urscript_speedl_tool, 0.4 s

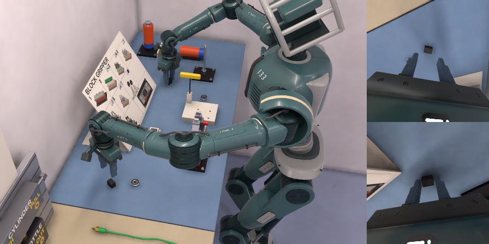R -45 1137 1537, 0 100 0, 56 0 83, 33. L -234 1070 937, 1 100 0, -71 1 71, 46. Base. Camera 1161, 1 67 74, 100 -2 0

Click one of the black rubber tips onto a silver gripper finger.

speedl(in_tool([0.000, 0.000, 0.014, 0.00, 0.00, 0.00]), a=5) # right
rq_move(178) # right
speedl(in_tool([0.000, 0.000, 0.000, 0.00, 0.00, 0.00]), a=5) # left
rq_move(149) # left
set_base([0.000, 0.000, 0.000])
